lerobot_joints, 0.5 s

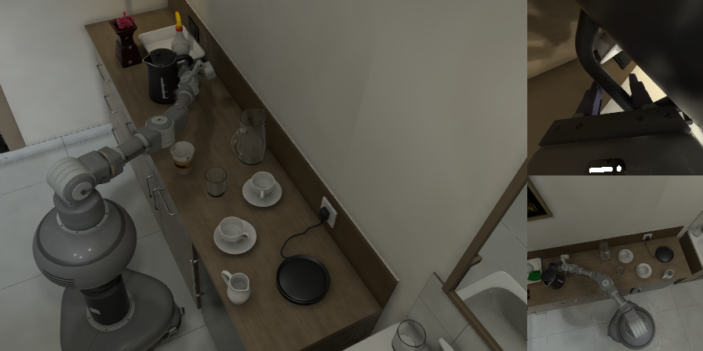R joints 27 99 82 39 -23 8 -38, 899 -18 123, 91 34 -26, -18 85 49, 48. Torso joints 78. Camera -773 -796 1530, 63 16 -76, 30 -95 6
{"j1.pos": 26.9, "j2.pos": 98.6, "j3.pos": 82.2, "j4.pos": 39.2, "j5.pos": -23.1, "j6.pos": 8.1, "j7.pos": -37.5, "grip.pos": 52, "t1.pos": 78.2}

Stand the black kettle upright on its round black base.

{"j1.pos": 30.8, "j2.pos": 90.3, "j3.pos": 73.3, "j4.pos": 49.0, "j5.pos": -19.1, "j6.pos": 4.1, "j7.pos": -28.9, "grip.pos": 47, "t1.pos": 78.4}
